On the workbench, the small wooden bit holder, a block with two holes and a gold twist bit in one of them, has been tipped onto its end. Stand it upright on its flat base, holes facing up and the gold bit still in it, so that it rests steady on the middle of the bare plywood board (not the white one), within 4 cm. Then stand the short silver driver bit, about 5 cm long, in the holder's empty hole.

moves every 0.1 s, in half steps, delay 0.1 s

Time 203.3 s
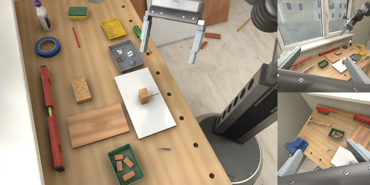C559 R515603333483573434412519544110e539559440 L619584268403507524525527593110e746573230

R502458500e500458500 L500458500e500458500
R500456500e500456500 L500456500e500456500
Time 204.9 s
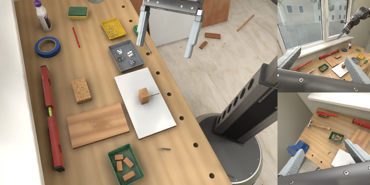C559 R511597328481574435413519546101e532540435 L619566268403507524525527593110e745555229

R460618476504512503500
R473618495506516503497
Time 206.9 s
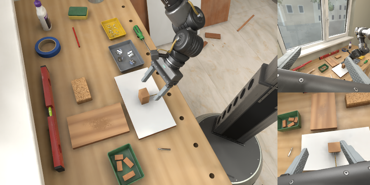C559 R512677354449581471454503589080e502588403 L619566268403507524525527593110e745555229

R506516513502506500500e504540489
R506516513502506500500e511536506
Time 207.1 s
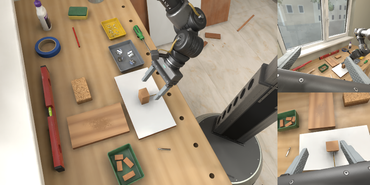C559 R512679356448581472456503590080e502593401 L619566268403507524525527593110e745555229

R503514515e516526522
R510516512500504500500e520534522
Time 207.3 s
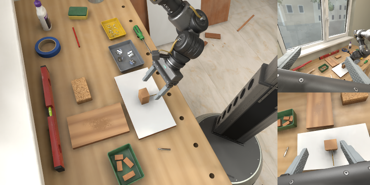C559 R512680357448581473457502590080e503594402 L619566268403507524525527593110e745555229

R508516514500506500500e522528531
R507516518502508500500e527530538
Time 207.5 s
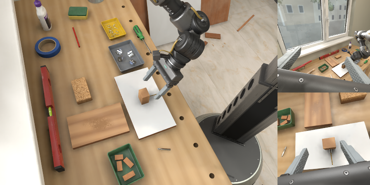C559 R513681358447581474458502591080e504597404 L619566268403507524525527593110e745555229

R508520522502508502500e532538545
R510522524504508503500e539542550
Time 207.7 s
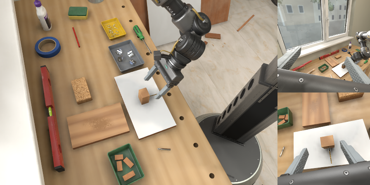C559 R514683359447581476461502592080e506600407 L619566268403507524525527593110e745555229

R508520524502508500500e538532544
R503512515e523516527
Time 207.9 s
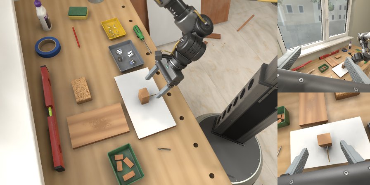C559 R515686362445581478464500593080e512605414 L619566268403507524525527593110e745555229

hold
hold
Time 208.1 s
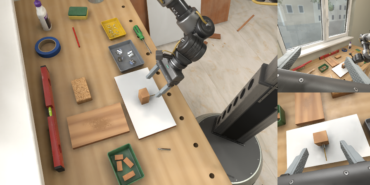C559 R516687364445581479465500594080e513605415 L619567268403507524525527593110e745555229

hold
hold
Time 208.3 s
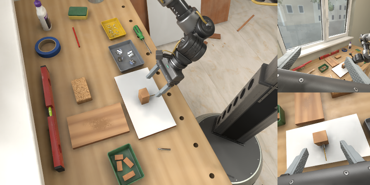C559 R516687363445581479465500594080e513605415 L619566268403507524525527593110e745555229

hold
R496506499500500500497
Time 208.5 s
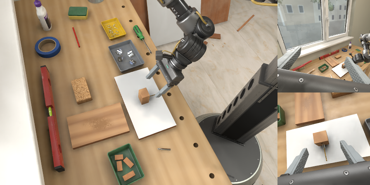C559 R515687363445581479465500594080e513605415 L619566268403507524525527593110e745555229

R491516494
R482532488
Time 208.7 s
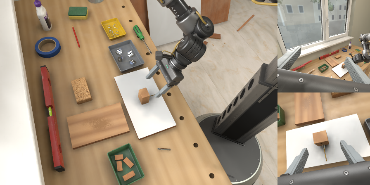C559 R515688363445581479465500594077e512605414 L619566268403507524525527593110e745555229

R475542483500498500483
R471548482
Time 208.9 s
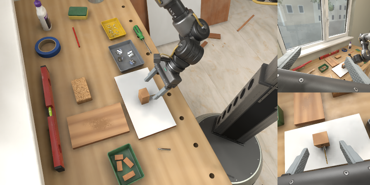C559 R513691362445581479465500594070e511604414 L619566268403507524525527593110e745555229

R472546484500500500493
R480536488
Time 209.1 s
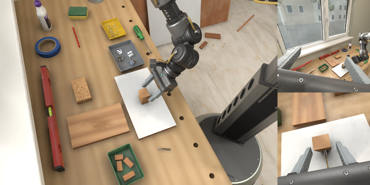C559 R510696360444580479465500594056e510603412 L619566268403507524525527593110e745555229

R487524491500500498500
hold
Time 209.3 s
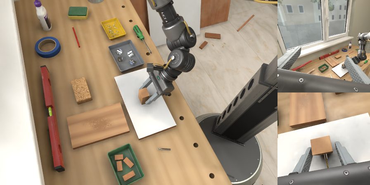C559 R508699359444580479465500594056e509603411 L619566268403507524525527593110e745555229

R498504500
hold
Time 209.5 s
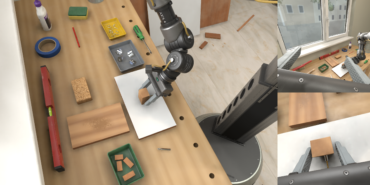C559 R507700358445581479465500594056e509602410 L619566268403507524525527593110e745555229

R500500500500500500472
hold
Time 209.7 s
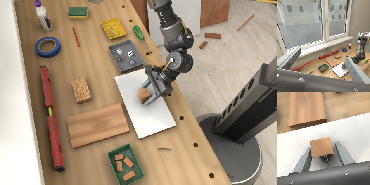C559 R507700359445581479465500594056e508602410 L619566268403507524525527593110e745555229

hold
hold
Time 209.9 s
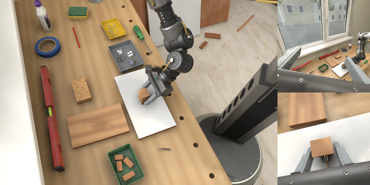C559 R507700358445581479465500594043e508602410 L619566268403507524525527593110e745555229

hold
hold
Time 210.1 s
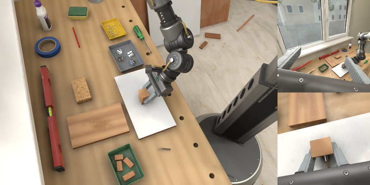C559 R507700358445581479465500594039e508602410 L619566268403507524525527593110e745555229

hold
hold
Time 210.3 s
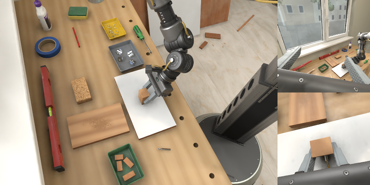C559 R507700358445581479465500594039e508602410 L619566268403507524525527593110e745555229

R502484500
R500470500
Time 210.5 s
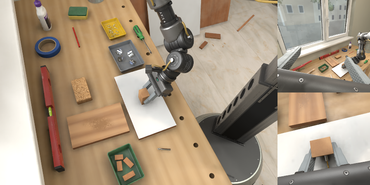C559 R507700358445581479465500594039e508602410 L619566268403507524525527593110e745555229

R493456496493508495500
R486456489484518489500
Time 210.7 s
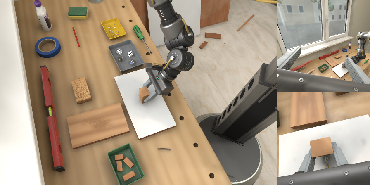C559 R507697359445581479465500594039e508600410 L619566268403507524525527593110e745555229

R477468481473532482500
R472486478464542477500
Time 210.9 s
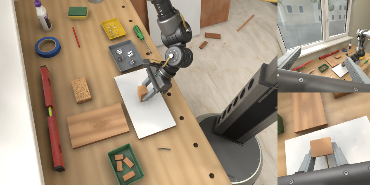C559 R506692357447582478472508596039e505593408 L619566268403507524525527593110e745555229

R464496477459550472500
R460500476457552469500
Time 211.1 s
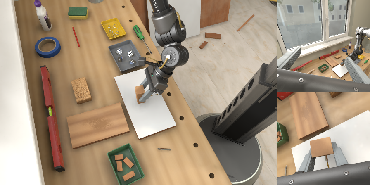C559 R502691354450583474492526596039e503584405 L619566268403507524525527593110e745555229

R460500476455552469500
R460498474455552471500
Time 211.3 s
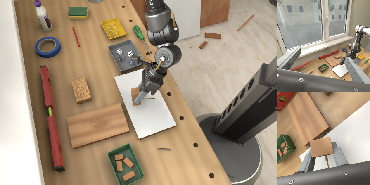C559 R499692353453584471507536593039e502582405 L619566268403507524525527593110e745555229

R460496474455552471500
R461496472455552471500
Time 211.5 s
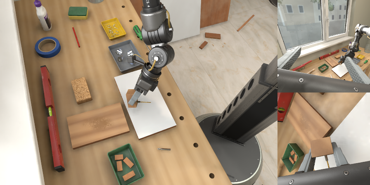C559 R494691349456583465531550581039e502579404 L619566268403507524525527593110e745555229

R458498473455552471500
R458498473455552471500
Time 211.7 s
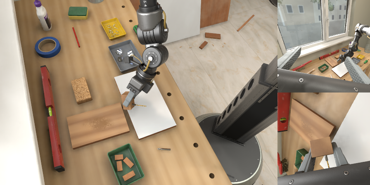C559 R490691347458582460549557565039e502579404 L619566268403507524525527593110e745555229

R460496474457552471500
R461496472457550471500
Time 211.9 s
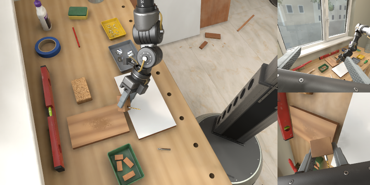C559 R487691345459580457561560552039e502579404 L619566268403507524525527593110e745555229

R460496474457550471500
R458496475457550471500
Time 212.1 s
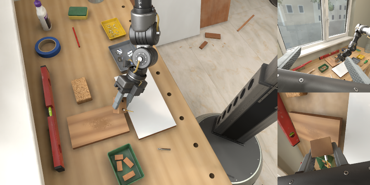C559 R482691342458577451577558526039e502581404 L619566268403507524525527593110e745555229

R456496475457552471500
R456496473456552473500
